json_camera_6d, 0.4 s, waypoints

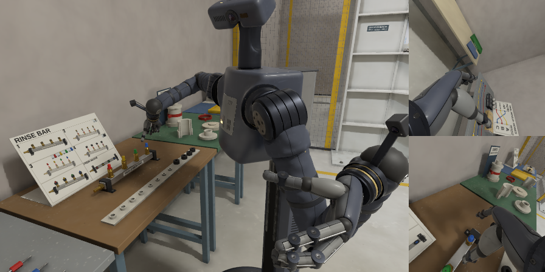R -299 -1 1337, -35 88 34, 10 -32 94, 96, tips 15 -12 123, 23 101 126, 6 104 126, -10 40 66, -21 39 59. L 99 98 355, -100 -4 4, 6 -63 78, 96, tips 15 12 123, 21 -106 124, 4 -106 125, -13 -107 122, -28 -104 102. Base. Camera 575, -3 -94 -33
{"right": {"position": [-0.299, -0.001, 1.337], "rotation": [-0.933, -0.360, -0.025, 0.099, -0.322, 0.942], "gripper": 0.096, "thumb": [0.015, -0.012, 0.123], "index": [0.023, 0.101, 0.126], "middle": [0.006, 0.104, 0.126], "ring": [-0.010, 0.040, 0.066], "little": [-0.021, 0.039, 0.059]}, "left": {"position": [0.099, 0.098, 0.355], "rotation": [0.001, -0.779, -0.627, 0.056, -0.626, 0.778], "gripper": 0.096, "thumb": [0.015, 0.012, 0.123], "index": [0.021, -0.106, 0.124], "middle": [0.004, -0.106, 0.125], "ring": [-0.013, -0.107, 0.122], "little": [-0.028, -0.104, 0.102]}, "base": [0.000, 0.000, 0.000]}

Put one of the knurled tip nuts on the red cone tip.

{"right": {"position": [-0.283, 0.006, 1.334], "rotation": [-0.952, -0.305, -0.032, 0.073, -0.328, 0.942], "gripper": 0.076, "thumb": [0.015, 0.006, 0.125], "index": [0.024, 0.092, 0.126], "middle": [0.007, 0.094, 0.126], "ring": [-0.010, 0.040, 0.066], "little": [-0.021, 0.039, 0.059]}, "left": {"position": [0.099, 0.099, 0.355], "rotation": [0.001, -0.779, -0.627, 0.056, -0.626, 0.778], "gripper": 0.096, "thumb": [0.015, 0.012, 0.123], "index": [0.021, -0.106, 0.124], "middle": [0.004, -0.106, 0.125], "ring": [-0.013, -0.107, 0.122], "little": [-0.028, -0.104, 0.102]}, "base": [0.000, 0.000, 0.000]}
